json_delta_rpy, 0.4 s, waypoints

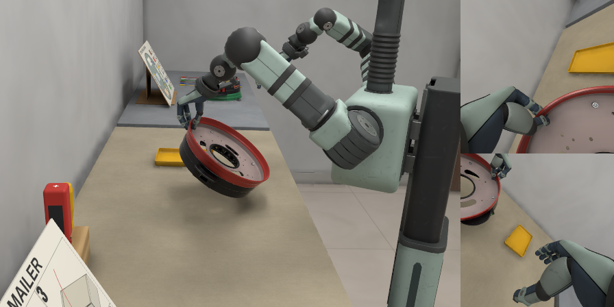R 431 -289 278, 0 0 -100, 97 26 0, 70, tips 12 -2 104, 17 81 106, 3 81 105, -11 81 102. L 547 52 209, 1 -1 -100, -100 -3 -1, 0, tips 13 -30 104, 17 -40 105, 7 -43 104, -10 -38 101. Base. Camera -103 1272 611, 37 -87 -33, -91 -41 5

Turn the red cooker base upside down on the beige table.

{"right": {"position": {"x": -0.6, "y": 1.1, "z": 0.3}, "rotation": {"roll": 0.0, "pitch": 0.0, "yaw": 0.1}, "thumb": {"thumb_x": 0.1, "thumb_y": 0.1, "thumb_z": 0.0}, "index": {"index_x": 0.1, "index_y": 0.7, "index_z": -0.1}, "middle": {"middle_x": 0.0, "middle_y": 0.5, "middle_z": 0.0}, "ring": {"ring_x": 0.0, "ring_y": -0.2, "ring_z": 0.0}}, "left": {"position": {"x": -0.8, "y": 1.1, "z": 1.0}, "rotation": {"roll": -0.1, "pitch": 0.8, "yaw": 0.1}, "thumb": {"thumb_x": 3.8, "thumb_y": -33.2, "thumb_z": -18.4}, "index": {"index_x": -1.9, "index_y": 18.7, "index_z": -10.1}, "middle": {"middle_x": -2.0, "middle_y": 11.0, "middle_z": -6.0}, "ring": {"ring_x": 0.2, "ring_y": 0.9, "ring_z": -0.4}}, "base": {"forward": -0.1, "left": 0.0, "turn_left": 0.0}}
